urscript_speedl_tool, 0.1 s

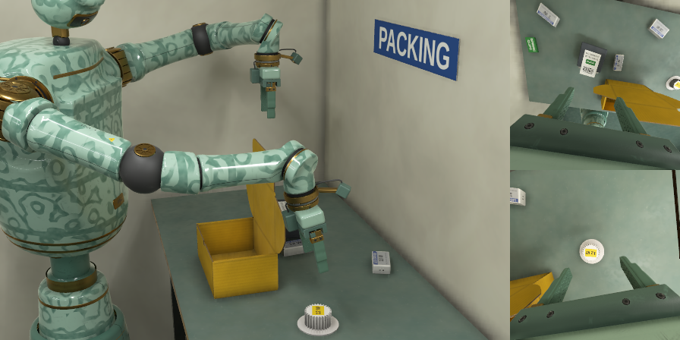R 110 606 1244, 20 98 5, 23 0 -97, 88. L 26 416 1744, -1 100 0, 17 0 -98, 74. Base. Camera 782, -1 32 95, 100 2 0

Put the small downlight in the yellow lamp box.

speedl(in_tool([-0.016, 0.002, 0.076, 0.00, 0.00, 0.00]), a=5) # right
rq_move(51) # right
speedl(in_tool([0.007, 0.001, 0.082, 0.00, 0.00, 0.00]), a=5) # left
rq_move(83) # left
set_base([0.000, 0.000, 0.00])
